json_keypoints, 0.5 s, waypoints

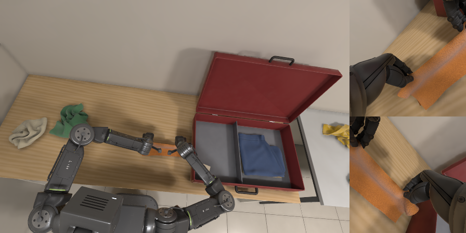R 483 -268 884, -6 0 -100, 99 14 -6, 0, tips 11 38 102, 17 48 106, 2 47 105, -10 41 102, -23 43 92. L 484 -104 882, -6 1 -100, -100 4 6, 0, tips 14 -35 103, 18 -47 106, 3 -45 105, -11 -39 102, -23 -40 92. Base. Camera 125 -152 1965, 45 -7 -89, 7 -99 12
{"right": {"points": [490.1, -267.8, 1003.5, 473.4, -269.4, 884.3, 493.2, -266.5, 883.1], "thumb": [10.7, 38.0, 102.3], "index": [16.7, 48.1, 105.8], "middle": [1.7, 47.1, 104.6], "ring": [-10.4, 41.0, 102.4], "little": [-23.2, 42.6, 91.8]}, "left": {"points": [490.9, -104.5, 1002.1, 473.7, -103.4, 882.9, 493.7, -104.2, 881.7], "thumb": [13.7, -35.0, 103.2], "index": [18.3, -46.9, 106.4], "middle": [3.0, -44.9, 104.9], "ring": [-11.0, -39.0, 102.3], "little": [-22.8, -40.1, 91.7]}, "base": [0.0, 0.0, 0.000]}

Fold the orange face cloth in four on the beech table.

{"right": {"points": [528.6, -267.2, 972.2, 509.6, -269.3, 853.3, 529.3, -266.4, 851.8], "thumb": [16.3, 61.9, 88.1], "index": [16.1, 29.8, 97.3], "middle": [3.6, 38.2, 100.5], "ring": [-10.4, 41.7, 102.3], "little": [-23.6, 43.3, 91.8]}, "left": {"points": [529.9, -103.0, 971.4, 510.4, -102.5, 852.6, 530.3, -103.2, 851.0], "thumb": [17.0, -62.4, 87.9], "index": [15.8, -26.5, 97.1], "middle": [3.9, -36.1, 100.1], "ring": [-11.0, -38.9, 102.3], "little": [-22.7, -40.1, 91.7]}, "base": [0.1, 0.0, 0.000]}
